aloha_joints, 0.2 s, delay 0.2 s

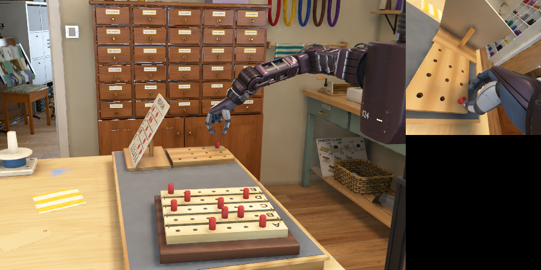R joints 95 97 -108 117 -127 53 -125, 404 -434 113, 0 0 -100, 93 -36 0, 23, tips 12 21 104, 19 57 105, 5 57 105, -8 34 56, -18 32 50. Torso joints 727. Base. Camera 683 905 480, -16 -95 -27, -99 16 2
[1.653, 1.689, -1.884, 2.038, -2.209, 0.929, -2.187, 0.29, 0.012, 0.021, 0.104, 0.019, 0.057, 0.105, 0.005, 0.057, 0.105, -0.008, 0.034, 0.056, -0.018, 0.032, 0.050, 0.727, 0.000, 0.000, 0.000]

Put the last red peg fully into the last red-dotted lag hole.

[1.676, 1.694, -1.949, 2.018, -2.236, 0.888, -2.184, 0.29, 0.012, 0.021, 0.105, 0.020, 0.058, 0.106, 0.005, 0.057, 0.105, -0.008, 0.034, 0.056, -0.017, 0.032, 0.050, 0.727, 0.000, 0.000, 0.000]
